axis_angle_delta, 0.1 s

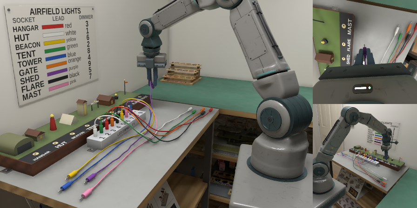R 542 -267 127, 1 -14 -99, -99 -13 0, 10. Base. Camera 138 847 426, 31 -90 -31, -94 -33 0

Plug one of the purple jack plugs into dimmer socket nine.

position: 2.9 1.8 1.5; rotation: 0.96 0.15 0.22 13.0; gripper: 0.0
base: 0.0 0.0 0.0
